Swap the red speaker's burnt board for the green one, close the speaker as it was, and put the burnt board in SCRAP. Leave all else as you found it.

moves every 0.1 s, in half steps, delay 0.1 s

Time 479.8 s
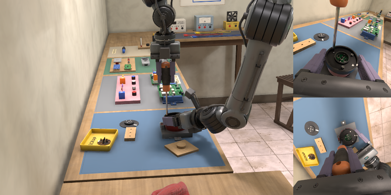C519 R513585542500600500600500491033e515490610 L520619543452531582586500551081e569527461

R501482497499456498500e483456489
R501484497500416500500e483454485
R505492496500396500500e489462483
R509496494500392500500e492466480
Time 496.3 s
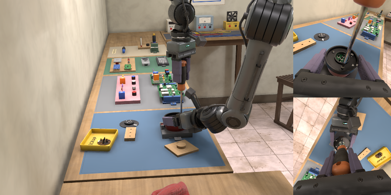C519 R524584536499600500433499426033e511467591 L520619543451531582586500551081e569527461

R502516499500550500500e504550520
R503512501498594501500e503554531
R501512502498614501500
R500512500497620499500
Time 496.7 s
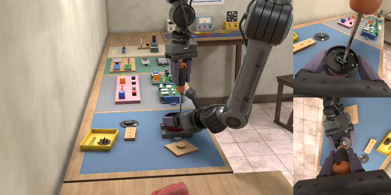C519 R524584535498600502401499485033e512476595 L520619543451531582586500551081e569527461

R500512500497620499500e508542520
R501512502498620501500e508536516
R501512502498620501500e509540518
R501512502498620501500
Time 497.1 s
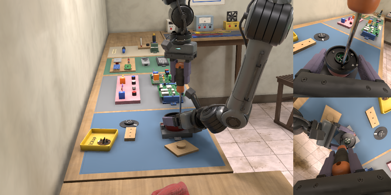C519 R524584535499600502420498559033e514483599 L520619543451531582586500551081e569527461

R501512502498620501500e512538515
R501512502497620499500e506518509
R501512502497620499500e503512507
R503512501500620500500e502508506
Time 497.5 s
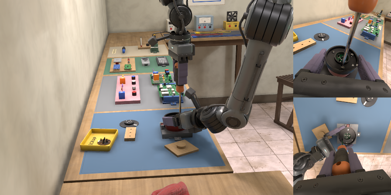C519 R524584536501600502496499600033e515487601 L520619543451531582586500551081e569527461

R504512500500620500500e505512507
R503512501497620499500e504510509
R503512501497620499500e506518515
R504512499497620499500e503514514
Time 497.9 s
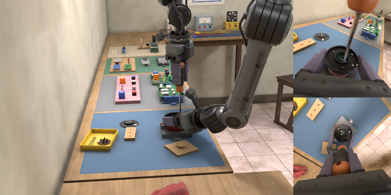C519 R524584536501600501582498557033e515489602 L520619543451531582586500551081e569527461

R504512499497620499500e505516513
R504512499496620500500e503512514
R504512499496620500500e507520517
R504512499496620500500e506516515
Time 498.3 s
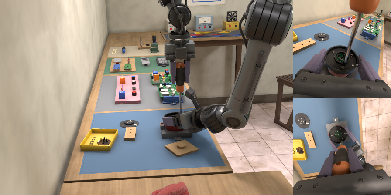C519 R524584536501600500596500472033e516491603 L520619543451531582586500551081e569527461

R504512499496620500500e508518514
R504512499496612500500e513530516
R503512497496570500500e510526515
R503512497496526500500
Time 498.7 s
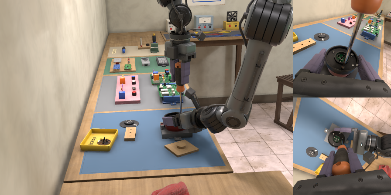C519 R524584536500600501561501421033e517494604 L520619543451531582586500551081e569527461

hold
hold
R503502497494502500500
R503492497494496500500e488480509
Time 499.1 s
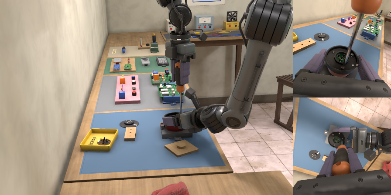C519 R524585536500600499559500419033e517494605 L520619543451531582586500551081e569527461

R502488499497456499500e474440489
R498492501500414500500e474432478
R498498501500396500500e484450481
R500500500500392500500
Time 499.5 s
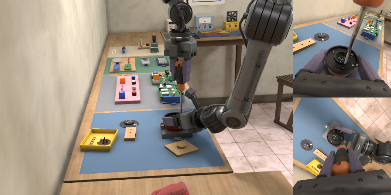C519 R524583536501600498592499460033e513483602 L520619543451531581586500551081e569527461

R500498500500392500500
R498498501500392500500
R499500498500392500500
R500500500501392502500
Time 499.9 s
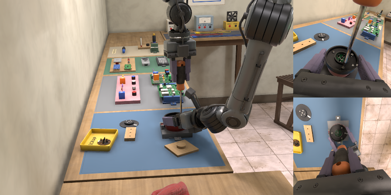C519 R524583536502600499587499549033e512476598 L520619543451531581586500551081e569527461

R500500500501392502500
R500500500500392500500
R500500500500392500500e500484485
R500498500500392500500e501492491
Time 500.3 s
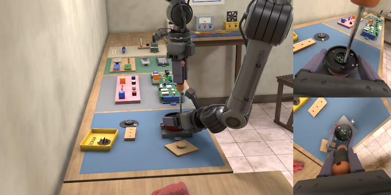C519 R524583536501600501533499594033e511470594 L520619543451531582586500551081e569527461

R501498497500392500500e500496496
R499500498500392500500e501504497
R500500500500392500500e501506502
R501500502500392500500e500500500
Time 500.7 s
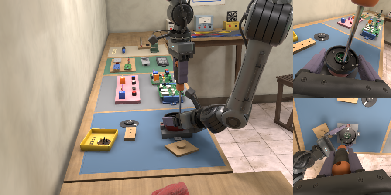C519 R524583535500600501445499583033e512470593 L520619543451531581586500551081e569527461

R501500502500392500500e500504504
R500500500500392500500e500500500
R500500500500390500500e500496496
R500500500500390500500e500502504
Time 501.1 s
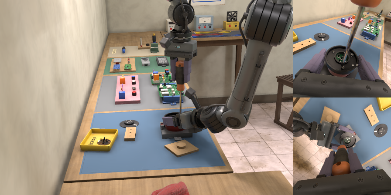C519 R525583536499600501403499526033e512470593 L520619543451531582586500551081e569527461

R500500500500392500500e500500500
R500500500500392500500e499498503
R500498500500392500500e499496503
R501498502500400500500e498492501
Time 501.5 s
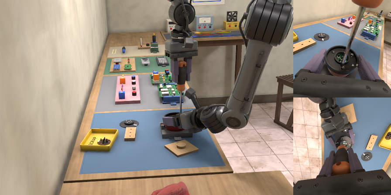C519 R525583536498600500415499447033e511470593 L520619543451531582586500551081e569527461

R500500500500438500500
R500500500500478500500
hold
hold
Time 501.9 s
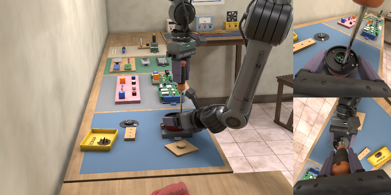C519 R524583536498600500433499425033e511469593 L520619543451531582586500551081e569527461

R500512500e503516501
R500522500500508500500e504536511
R502516499499550498500e506550521
R501512502499594498500e508554525
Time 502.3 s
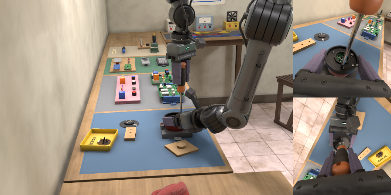C519 R524584535499600501417499445033e512474595 L520619543451531582586500551081e569527461

R501512502500614500500
R501512502500618500500e508542516
R501512502498620501500e508536514
R501512502500620500500
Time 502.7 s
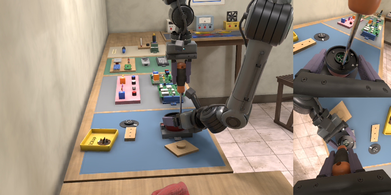C519 R524585535499600502404499529033e513482599 L520619543451531581586500551081e569527461

R501512502500620500500
R501512502500620500500e511534513
R501512502500620500500e504512505
R501512502500620500500e503508503
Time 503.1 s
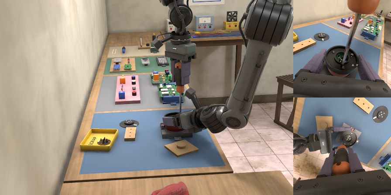C519 R524585535501600502463499593033e515487601 L520619543451531582586500551081e569527461

R503512501500620500500e503508503
R503512503500620500500e502506506
R503512503500620500500e503512507
R503512503500620500500e503510507
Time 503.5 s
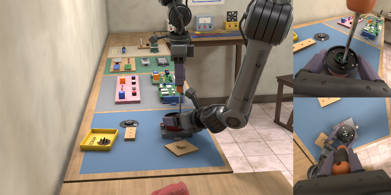C519 R524585535501600501539499592033e515488602 L520619543451531581586500551081e569527461

R503512503499620498500e506516509
R503512503499620498500e504512509
R504512500499620498500e506518510
R504512500499620496500e506516510
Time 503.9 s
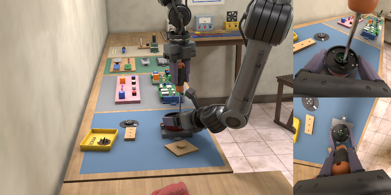C519 R524585536501600500599499516033e515490603 L520619543451531581586500551081e569527461

R504512500497620499500e507516512
R506512500497620499500e504514511
R506512500497620499500e506516510
R506512500497612497500e510524513
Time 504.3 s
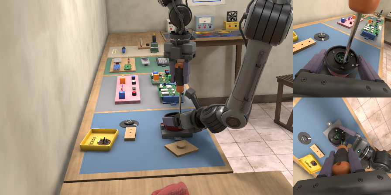C519 R524585536499600500575501433033e516492604 L520619543451531582586500551081e569527461

R506512498497570497500
R506512498497526497500
hold
hold
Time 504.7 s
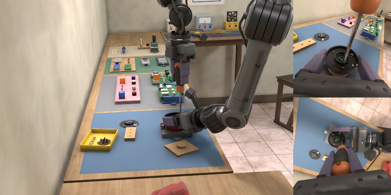C519 R524585536499600500559501419033e517493605 L520619543451531582586500551081e569527461

R506502498495502498500
R506492498495496498500e490480506
R500488500497456499500e483460494
R497492497500414500500e484458487
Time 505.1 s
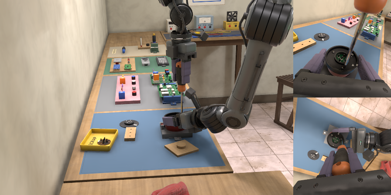C519 R524583536500600498576499435033e515489605 L520619543451531582586500551081e569527461

R499498498500396500500e487464484
R498498501500392500500
R498498501500392500500
R500500500500392500500
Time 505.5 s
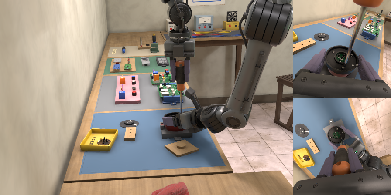C519 R524583536502600499600498500033e513482602 L520619543451531581586500551081e569527461

R500500500500392500500
R499500498500392500500
R499500498500392500500
R500500500500392500500
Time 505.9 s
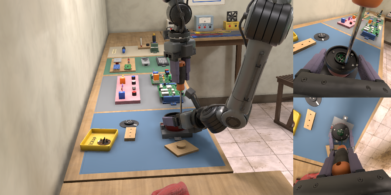C519 R524583536502600501560498580033e512475597 L520619543451531581586500551081e569527461

R500498500500390500500
R500498500500390500500
R500500500500392500500e500486489
R500500500499392498500e501504502
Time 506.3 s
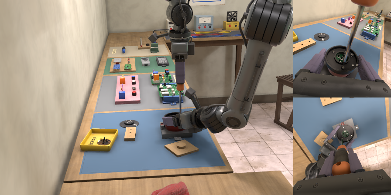C519 R524583536501600502492498600033e512470592 L520619543451531581586500551081e569527461

R500500500499392498500e501504502
R500500500498392501500e500500500
R502500499498392501500e500506504
R501500502500392500500e500500500
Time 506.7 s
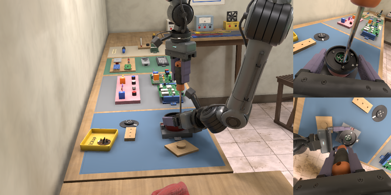C519 R524583536500600501422499562033e512471593 L520619543451531581586500551081e569527461

R500500500500392500500e499494498
R500500500500392500500e500504504
R500500500500392500500e499498503
R500500500500392500500e499496503
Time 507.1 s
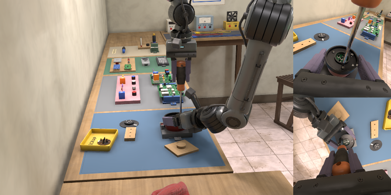C519 R525583536499600501401499485033e512470593 L520619543451531581586500551081e569527461

R500498500500392500500e499496503
R501500502500398500500e499496503
R500500500500436500500
hold
